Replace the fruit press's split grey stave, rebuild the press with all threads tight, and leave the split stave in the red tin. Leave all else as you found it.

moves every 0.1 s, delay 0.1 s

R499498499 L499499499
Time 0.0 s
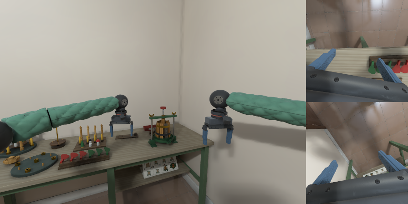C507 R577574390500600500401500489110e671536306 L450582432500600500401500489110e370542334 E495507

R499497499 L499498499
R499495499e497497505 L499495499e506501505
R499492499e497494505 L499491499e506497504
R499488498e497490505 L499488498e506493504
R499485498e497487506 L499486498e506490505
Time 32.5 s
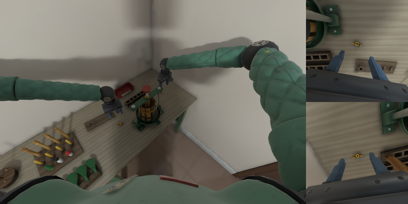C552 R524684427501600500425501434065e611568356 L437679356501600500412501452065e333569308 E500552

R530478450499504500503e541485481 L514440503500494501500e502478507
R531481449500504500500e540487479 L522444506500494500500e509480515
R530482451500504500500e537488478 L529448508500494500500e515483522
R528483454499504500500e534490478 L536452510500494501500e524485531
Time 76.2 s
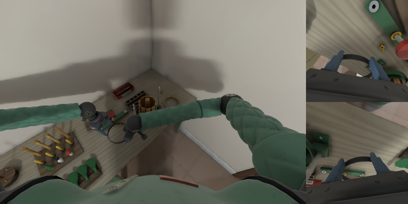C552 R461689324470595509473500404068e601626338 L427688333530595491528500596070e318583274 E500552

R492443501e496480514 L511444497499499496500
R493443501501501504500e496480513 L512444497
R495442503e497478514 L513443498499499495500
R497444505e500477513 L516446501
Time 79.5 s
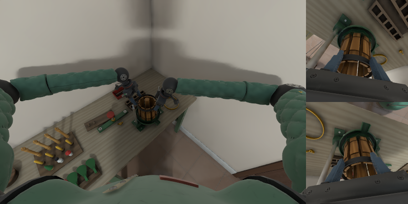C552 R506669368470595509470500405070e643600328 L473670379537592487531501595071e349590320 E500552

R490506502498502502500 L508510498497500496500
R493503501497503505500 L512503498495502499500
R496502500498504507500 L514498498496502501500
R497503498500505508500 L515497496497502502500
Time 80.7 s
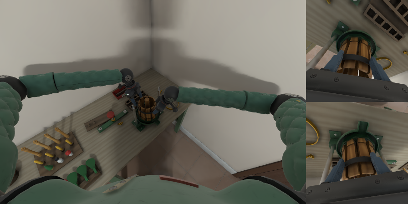C552 R505677366463591517458500409069e645608322 L474674381526596487543500590071e354590325 E500552

R492497502504504498500 L510504498502503492500
R493497501503505498500 L511505498500504492500
R491501497501510501500 L513507499497509493500
R489507494500515505500 L514510500494514495500
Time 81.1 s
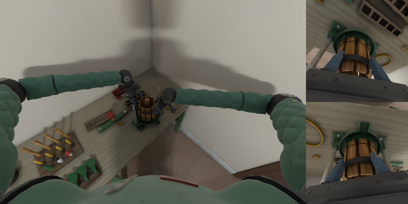C552 R505677366470593522452506412069e643609324 L475676383532594488549495587071e353591324 E500552

R488511494500518507500e491524492 L515514500492517496500
R488512496500517507500e490523493 L515516500492516496500
R488514497502516506500e489524492 L515518498494515496500
R489515498504514505500 L514519497496513496500
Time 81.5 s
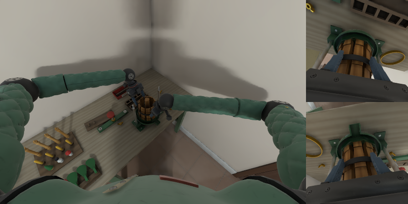C552 R502682362472592527432501427070e640617320 L477682386530591472569500573071e361595329 E500552

R489515499505514505500 L513519496496513496500
R489516500505514504500 L513519496496513496500e528516512
R489516501504513503500 L513518496497512497500e528514512
R490514503503513502500 L512516496498512498500e526512511
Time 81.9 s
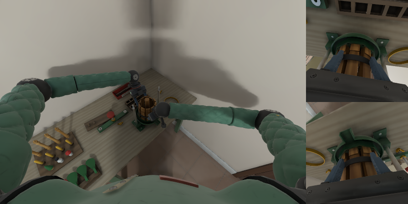C552 R500690359475590537418501442070e637628315 L480689388526589463582500557071e370600334 E500552

R489511503502515502500 L513513496498514499500
R488505503502517502500 L514508496498516499500
R488501504502518501500 L515504495498518498500
R489500504502518501500 L515502494498518498500
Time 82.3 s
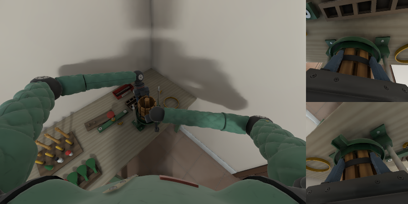C552 R496693358483589542407500462069e630637312 L483693390517589457593501538071e379601339 E500552

R492500505502512501500e483510502 L511502492499512499500
hold
hold
hold
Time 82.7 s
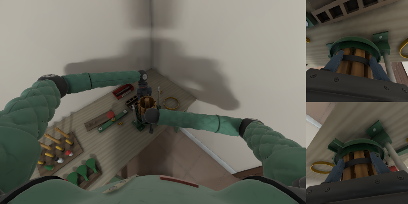C552 R494693357490590543403501475069e623642312 L485693390511589456597500524071e385601342 E500552

R500500502 L502501496
R502498497 L501500502
R503491493 L500492505
R503481491 L501483508499499499500e507494506
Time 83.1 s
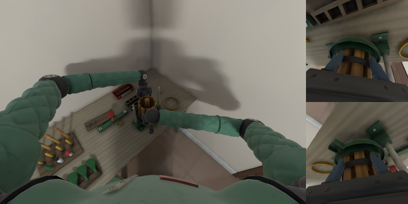C552 R494693356489589544403500475068e624642311 L486693391511588455597500524069e385602342 E500552

R501471493501499500500 L511486511500497499500
R500465497500497500500e502487512 L524496516502494500500
R501453500499496500500e504480518 L538503525503489501500
R504445502498494500500e506475520 L547505532504485502500
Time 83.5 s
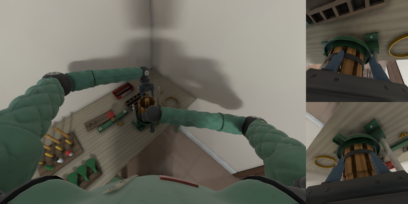C552 R495683354488589545404500474068e626639313 L490690396514589456596499529069e389600345 E500552

R511447506498494499500e512473517 L551506534504483502500
R520455512499493499500e520470511 L551505534505482502500
R531471519499493499500e532469501 L546507531505483503500
R540487525498492499500 L541510527505485503500
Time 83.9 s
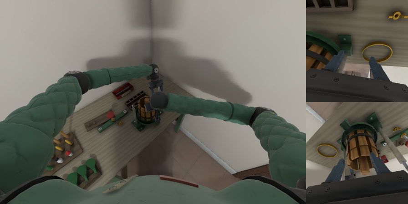C552 R501660358484590541407500464068e631628319 L513693412521591466585500553069e408602350 E500552

R545503529498492499500 L532516521504487502500
R546514531498491500500 L522521515503490501500
R545522531498491499500 L512523509502492501500
R545526530498491499500e528482483 L505520504502495501500
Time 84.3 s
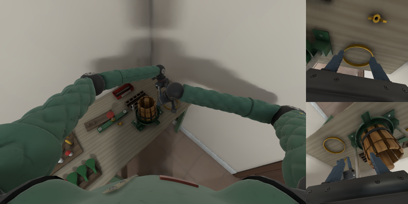C552 R519663371480591536412500452068e647617313 L525701421524593473575500566069e424606352 E500552

R542528528498491499500e522484487 L500513502502497501500
R544530529498491498500 L499508499501498500500
R539533525498492498500 L499503499
R537537522499493499500 L499500499
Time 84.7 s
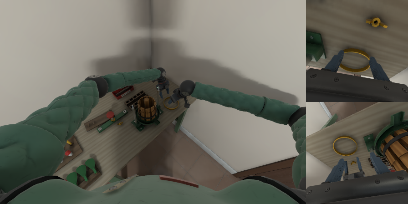C552 R538676384478593530419500441068e658610306 L525707422524594475572500570069e428609351 E500552

R530539518499493499500
R523539514499494499500
R515537511499495499500
R509532506500497499500e491509505
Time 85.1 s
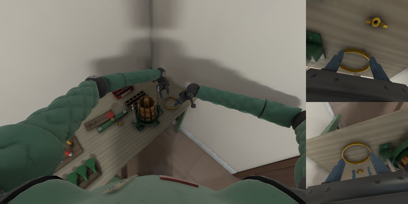C552 R550694392476594526425500433068e660611303 L525707422524594475572500570069e427610351 E500552

R505527502500497499500
R502522500
R500515499500499500500
R500508499
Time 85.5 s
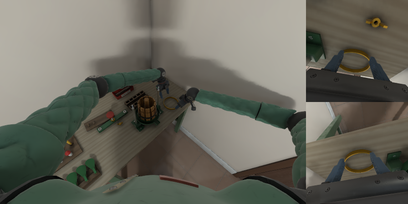C552 R552705394476594525428500431068e658613303 L525707422524594475572500570069e427610350 E500552

R500502500
hold
hold
hold
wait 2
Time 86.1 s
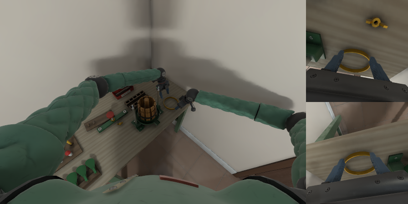C552 R552707394476594525428500430068e657615303 L525707422524594475572500570069e427610350 E500552

R498498499 L498498499
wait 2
R499499499
hold
R499500499 L499500498
R499506501 L500506498e518504499
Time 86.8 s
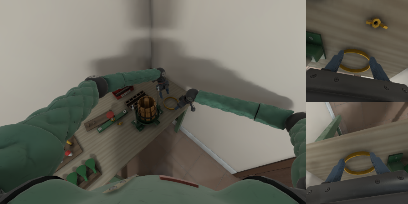C552 R552707394476594525428500430068e657615303 L525707422524594475572500570069e427610350 E500552

R498513502 L501513499e523507498
R497517502 L502516499
R497517502 L502517497
R495510503 L503510495
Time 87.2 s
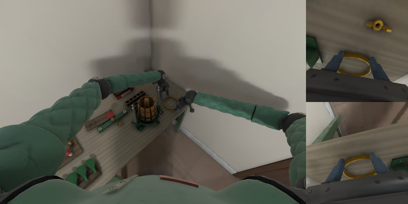C552 R551713395476594524428500430068e655617303 L526713422524594475572500570069e430611350 E500552

R494504505 L504504492
R492500506 L505500491
R492497506 L506497491
R493489506 L506489492
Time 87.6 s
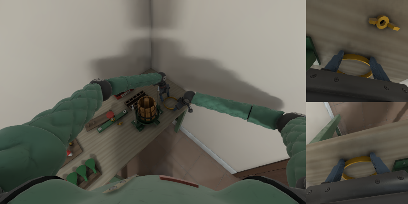C552 R550716397476594524428500430069e652619305 L527715420523594476571500570070e432613349 E500552

R493477505 L507479492
R494462506502498501500e502487509 L507465492499499499500e499488506
R494451506502497501500e505481509 L506453491498498498500e493482508
R494443506502496502500e506479508 L506445491498497498500e490480507
